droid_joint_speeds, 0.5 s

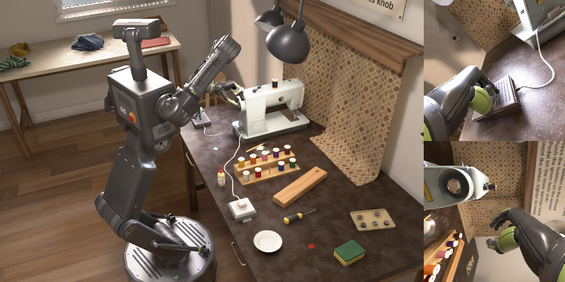R joints 126 4 -129 126 65 -104 102, 429 -145 319, 26 -73 -63, 95 8 30, 29, tips 15 25 124, 24 69 125, 6 68 125, -10 40 66, -21 39 59. L joints -2 45 -26 111 7 -33 37, 460 235 43, 36 -9 -93, -90 22 -37, 0, tips 21 -44 81, 17 -51 125, 6 -43 74, -10 -40 66, -22 -38 60. Torso joints 456. Base. Camera -643 -1346 1214, 49 66 -57, 77 -63 -6

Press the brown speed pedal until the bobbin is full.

[0.00, 0.00, 0.00, 0.00, 0.00, 0.00, 0.00, 0.70, 0.000, 0.000, 0.000, 0.000, 0.000, 0.000, 0.000, 0.000, 0.000, 0.000, 0.000, 0.000, 0.000, 0.000, 0.000, 0.00, 0.00, 0.00, 0.00, 0.00, 0.00, 0.00, 1.00, 0.000, 0.000, 0.000, 0.000, 0.000, 0.000, 0.000, 0.000, 0.000, 0.000, 0.000, 0.000, 0.000, 0.000, 0.000, 0.000, 0.000, 0.000, 0.000]
